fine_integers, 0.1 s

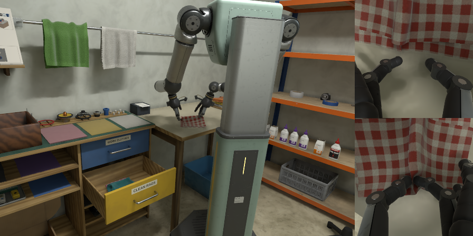R 539 15 814, 17 32 -93, 98 -12 14, 0, tips 0 -12 144, 23 78 145, 0 7 144, -23 77 145. L 546 171 803, 12 -34 -93, -98 13 -17, 38, tips 0 28 145, 23 -101 131, 0 -27 146, -23 -102 129. Base. Camera -1056 489 1286, 94 -18 -29, -17 -98 6
53863,1527,81414,-22044,-19961,-5181,44,0,-1161,14415,2303,7762,14546,0,653,14444,-2303,7747,14498,54607,17112,80284,19176,-22649,5138,3756,0,2841,14479,2303,-10086,13080,0,-2685,14643,-2303,-10233,12903,0,0,0

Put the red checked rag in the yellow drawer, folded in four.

53914,1506,81370,-22039,-19955,-5176,0,0,-655,14169,2303,7756,14508,0,16,14198,-2303,7756,14491,55677,16424,80126,19045,-22509,4610,4393,0,3120,14478,2303,-10315,12855,0,-2923,14641,-2303,-10241,12894,-8,9,-1
